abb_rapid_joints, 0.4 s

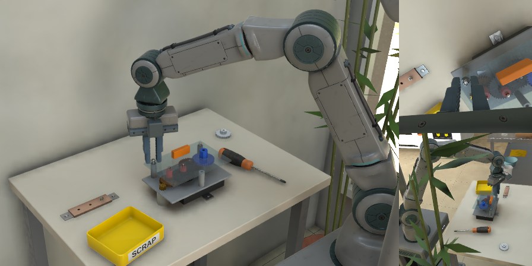R joints -39 23 -5 91 2 66 56, 485 297 947, -1 0 -100, -39 -92 0, 15. Torso joints 397. Camera -422 875 1617, 68 -54 -49, -61 -79 2
MoveAbsJ [-38.5,23.4,-4.9,91.3,2.4,65.6,56.0], vmax, fine, tool0;
g_MoveTo 15.0;
Set_torso [397.5];

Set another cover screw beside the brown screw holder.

MoveAbsJ [-38.6,23.2,-4.8,91.4,2.4,65.7,56.2], vmax, fine, tool0;
g_MoveTo 0.0;
